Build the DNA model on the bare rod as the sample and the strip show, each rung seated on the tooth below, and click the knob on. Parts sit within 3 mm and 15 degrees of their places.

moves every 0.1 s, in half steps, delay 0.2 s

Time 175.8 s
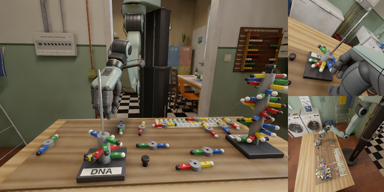C516 R469550374499600497464496407030t519531648i531581650m508581650r487548579e482548472

R596516574506472498500
R599516574506474498500
R599518571504474499500
R596520568503474497500
R586522561505476496500
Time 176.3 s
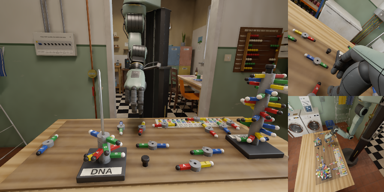C516 R497554398499600499491499400030t519531648i531581650m508581650r487548580e486552492

R571522550504480499500
R548524533503486497500
R528524518503490497500
R512516508502494499500
hold
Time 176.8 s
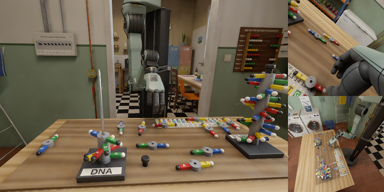C516 R515560411499600501509501400030t519531648i531581650m508581650r487548580e484553505

hold
hold
R500504500
R500518500e500518500
R500534500e502536499
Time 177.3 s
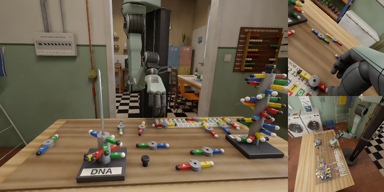C516 R517562412500600502511502401030t519531648i531581650m508581650r487548580e484553506

R500542500e500544500
R500542500e500542500
R500536500e500540497
R500520500e500526497
hold
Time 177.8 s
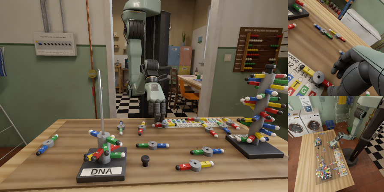C516 R517572412500600502511502401030t519531648i531581650m508581650r487548580e484562506

hold
hold
hold
R498518501i500499500m500498500
R498532501t500504500i500495500m500494500
R500528500t500507501i500492500
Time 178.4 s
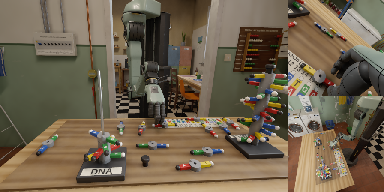C516 R517573412500600502511502401030t519531648i531581650m508581650r487548580e484565506

R500518500t500510501i500495500m500495500
R501510502t500504500i500495500m500495500
Rt500504500i500496500
R500500500t501508498i499496499m500496499r500500499
Rt502521493i498491497m500491496r500500497
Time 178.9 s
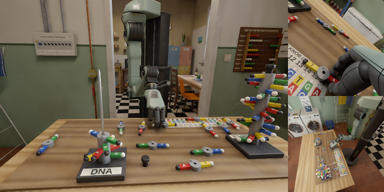C516 R517579412500600502511502401016t519539649i531574650m508574650r487548580e482565510

Rt503528489i497487495m499488494r500500496
Rt503522492i498489496m499489495
Rt502518493m499490495r500500496
R500494500t502517494i499490497e500494500
R500482500t502516495i499491497m500491496r500500497e500482500
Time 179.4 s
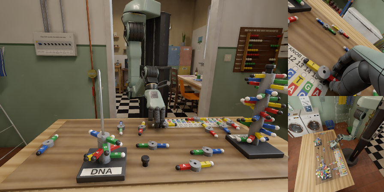C516 R517579412500600502511502401008t519544648i530571650m508571650r487548576e482565510

R500468500t502516495m500492497r500501497e500468500
R500456500t502515495r500501497e500460497
R500448500t501514495i499492497m499493497r500501497e502458493
R500450500t501513496i499493498r500501497e503460495
R500458500t501512496i499494498m499494497e500460497
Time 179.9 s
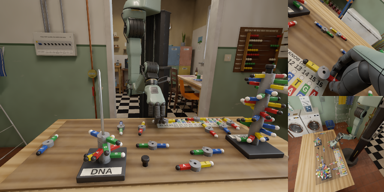C516 R517572412500600502511502401009t519543648i531571650m509571650r487549571e482558510

R500462500r500501498e500460500
R500462500r500502499e500460500
R500462500e500460500
R500462500e500460500
R500462500e498460501
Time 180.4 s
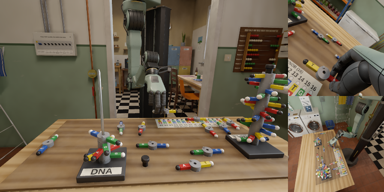C516 R517561412500600502511502401009t519543648i531571650m508571649r487550568e483547509

R500460500t501514496i499493498m500493497e500460500
R500462500e500460500
R500462500e500460500
R500464500t501513496e498460504
R500474500t501511497i499494498m499494498e496462508
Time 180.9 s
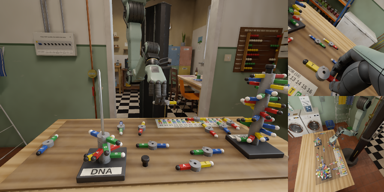C516 R517550412500600502511502401009t519543648i531571650m508571649r487552568e483536509

Rt501510497m499495498e498478507
Rt501509497i499495498
R498498501m500496498
Rt501508498i499496499
R500498500t501510497i499495499m500495498
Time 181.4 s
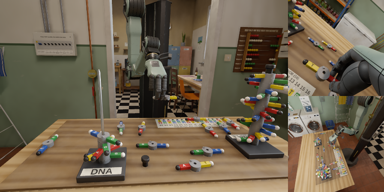C516 R517544412500600502511502401009t519542648i531571650m508571650r487552568e482529510

Rt501514496i499493498m500493498
R500486500
R499468498t501513496
R489448483t501510497i499495498m499495498
R473432465500502500500t500507498i499496499m499496498
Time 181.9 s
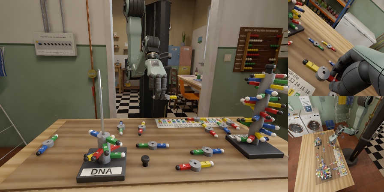C516 R517543412500600502511502401009t519543648i531571650m508571650r487552568e482529509

R454430442t500506498i500497499m500497498
R439436421
R428442409501502502500
R424444407t501508498i499496499m500496499
R424444410500502500500t501512497i499495498m499494498
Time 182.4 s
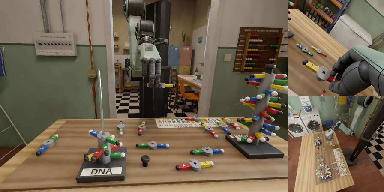C516 R507526400500600502510502401010t519542648i531571650m508571650r487552568e487528489

R425444411i499494498
R424444413498504501500t501511497
R423444411t501509498i499495499m500495498
R421448412t501508498i499496499m500496498
R419452414498502501500t500506498i499497499m500497499
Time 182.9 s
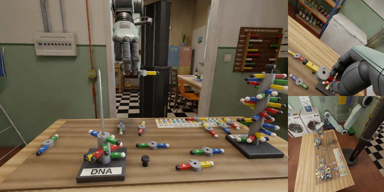C516 R486510374500600503508503400009t519542649i531571650m508571650r487552568e482518458

R425466420t500505498i500498499m500498499
R432482429497504500500t500504499r500499501
R451498447r500499503
R469508466t501507498i499496499m500496498
R486510483t501509497m500495498r499500500
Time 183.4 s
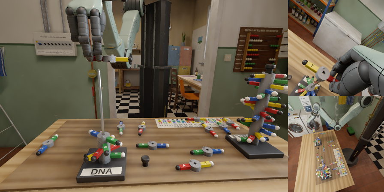C516 R465500351500600503506503400010t519542648i531571650m508572650r487552568e470503438

hold
Rr500501498
Rt501510497i499495498m499495498
Rt501512497i499494498m499494498
R502508499r500500499
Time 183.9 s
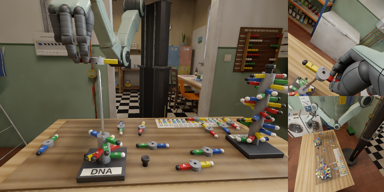C516 R460501346500600502506502400010t519542648i531571650m509571650r486551569e468501436

R502518496t501513496i499494498m500493497
R500522497t501511496m500494497
R500524500t501509497i499496498m500495498
R500528500t501508498i499496499
R498532501t501510497i499495498m499495498
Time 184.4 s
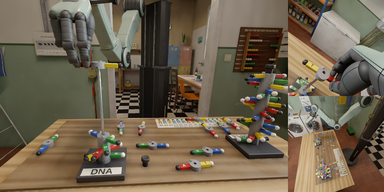C516 R461504346500600502506502400009t519543648i531571650m508571650r486552567e469502438

R498550501t501514496i499493498m499493497
R500570500
R501588502t501513496
R501596502i499494498m500494497
R500600500t501511497m500494498
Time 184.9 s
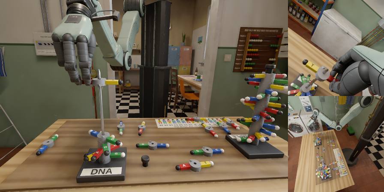C516 R460515346500600502506502400009t519542648i530571649m508571649r486552567e470507444

R500600500m500495498
R498592501i500495499
R498578501t501510497
R500554500t501509498i500496499m499495498
R501534502t501507498i499497499m499497499
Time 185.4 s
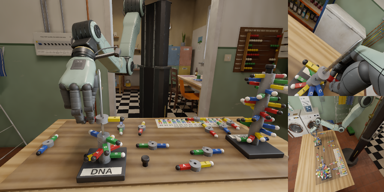C516 R460544346500600502506502400009t519542648i531571650m508571650r486552567e472514453

R501516502t500506499
Rt500504499i499498499m500498499r500499501
R500502500r500499502
Rt501503499i500499500m500499500r500499504
Rt500502499r500499503
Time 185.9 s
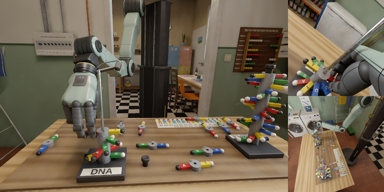C516 R461553346500600502506502400010t519542649i531571650m508571650r486552567e473516456

R500500500t500501500m500499500r500499500
R500498500t500500501i500500499m500500499r500501497
Rt500499500
Ri500501500m500501500
Rt500499499i500502500m500502500
